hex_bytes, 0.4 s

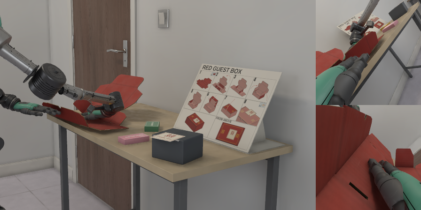R -275 435 1704, -19 95 24, -63 -31 71, 31, tips 55 104 74, 26 145 95, 3 155 100, -18 144 98, -40 123 85. L -492 410 1685, 45 89 -8, -88 45 14, 30, tips 56 -104 75, 26 -143 97, 5 -153 102, -16 -141 102, -38 -118 91. Base. Camera 1146, 0 18 98, 100 -1 0

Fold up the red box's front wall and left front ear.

800800800800800800DA980D8047FE8027F680F8057F080B8008008008008008006B56F47956287E67E1B0F8008008008008008008008008007E97CE7BF7F67EF7D4800800800
